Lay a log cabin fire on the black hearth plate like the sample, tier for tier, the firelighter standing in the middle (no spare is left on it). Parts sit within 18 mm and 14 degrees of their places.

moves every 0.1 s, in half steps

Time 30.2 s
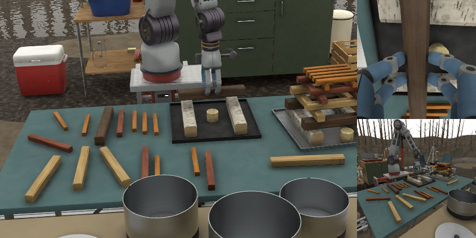C526 R522679675500600499508499400028t518478646i518523646m482523646r482478646e492539719

R497518551503516499500
R499512527503508499500
hold
hold
hold
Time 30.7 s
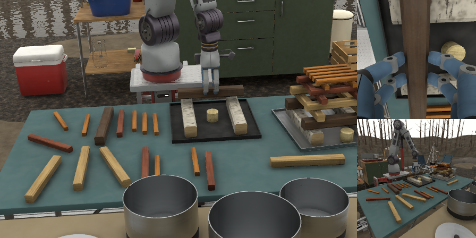C526 R522681680500600500503500400028t518478646i518523646m482523646r482478646e493538720

R498512499500498500500
R497524501500496500500t500511496i500483494m500483494r500516494
R499522502t500504499i500494499m500494499r500506499
R500512500t500499500i500501500m500501500r500499500
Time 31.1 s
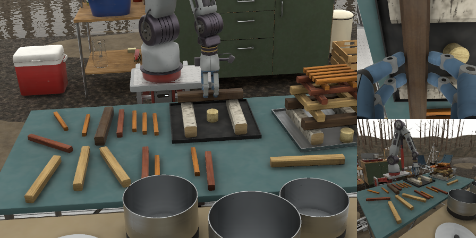C526 R522685680500600500504500400029t518478646i518523646m482523646r482478646e495539717

R500506500
Ri500501500
Rt500499500m500501500r500499500
Rt500497500i500503500m500503500r500497500
Rt500494500i500506500m500506500r500494500
